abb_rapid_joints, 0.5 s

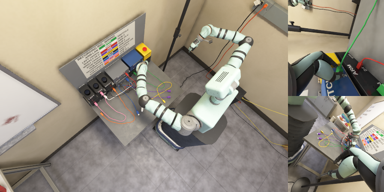R joints 74 106 -73 107 -61 74 91, 398 -368 237, 0 0 -100, 27 96 0, 13, tips 12 21 105, 13 57 105, 5 36 62. L joints 87 32 -81 64 111 -35 -56, 651 -17 142, 58 -5 -81, 8 100 0, 5, tips 14 -27 104, 13 -52 105, 5 -38 53. Torso joints 264. Base. Camera 198 557 1304, 19 -29 -94, -74 -67 6
T_ROB_R: MoveAbsJ [73.7,106.2,-72.5,106.9,-61.2,73.7,91.0], vmax, fine, tool0;
T_ROB_R: g_MoveTo 12.8;
T_ROB_R: Set_thumb [12.1,21.4,104.6];
T_ROB_R: Set_index [12.8,57.2,105.4];
T_ROB_R: Set_middle [5.4,36.3,62.4];
T_ROB_L: MoveAbsJ [86.9,31.5,-81.3,63.6,111.1,-34.6,-56.0], vmax, fine, tool0;
T_ROB_L: g_MoveTo 5.5;
T_ROB_L: Set_thumb [14.0,-26.8,104.5];
T_ROB_L: Set_index [13.2,-51.6,105.4];
T_ROB_L: Set_middle [5.1,-38.2,52.7];
Set_torso [263.9];
Set_base [0.0,0.0,0.0];

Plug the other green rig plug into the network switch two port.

T_ROB_R: MoveAbsJ [73.7,106.0,-72.5,106.8,-61.3,73.8,91.0], vmax, fine, tool0;
T_ROB_R: g_MoveTo 13.0;
T_ROB_R: Set_thumb [12.2,21.1,104.7];
T_ROB_R: Set_index [12.7,57.7,105.4];
T_ROB_R: Set_middle [5.4,36.6,62.2];
T_ROB_L: MoveAbsJ [86.8,31.3,-80.9,62.9,111.5,-35.1,-56.6], vmax, fine, tool0;
T_ROB_L: g_MoveTo 0.0;
T_ROB_L: Set_thumb [14.0,-44.1,98.4];
T_ROB_L: Set_index [16.1,-34.3,99.2];
T_ROB_L: Set_middle [5.0,-37.4,53.4];
Set_base [0.1,0.0,0.0];
